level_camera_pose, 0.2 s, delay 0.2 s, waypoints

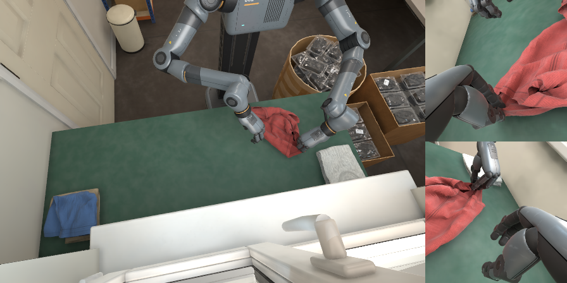R 179 856 396, 0 100 1, 77 1 -64, 40, tips 17 18 124, 26 75 125, 6 75 124, -15 75 121. L 414 923 363, 1 100 0, 88 -1 47, 0, tips 16 -37 124, 24 -51 125, 6 -48 125, -13 -48 121. Base. Camera 974, 1 93 38, 100 -1 0
R545714349500600501577501436040t500500500i500500500m500500500r500500500 L604731341501600500588499547000t500500500i500500500m500500500r500500500 B500500500

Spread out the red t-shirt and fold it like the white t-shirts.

R545714349499600501577501436041m500501500r500501500 L605729337501600500583500556000t507461479i498524488m500512493 B500500501
